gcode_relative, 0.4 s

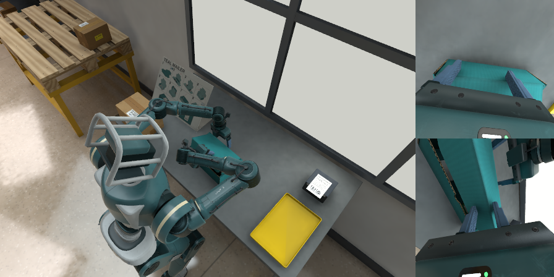R 406 -32 145, 71 -6 -70, 70 -6 71, 35. L 565 23 69, 4 -14 -99, -7 -99 14, 100. Base. Camera -117 -547 1234, 43 43 -79, 70 -71 -1

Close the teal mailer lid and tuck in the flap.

T1 G91 G1 X-8.6 Y1.8 Z-18.9 A-0.4 B-6.7 C-0.2 S50.9
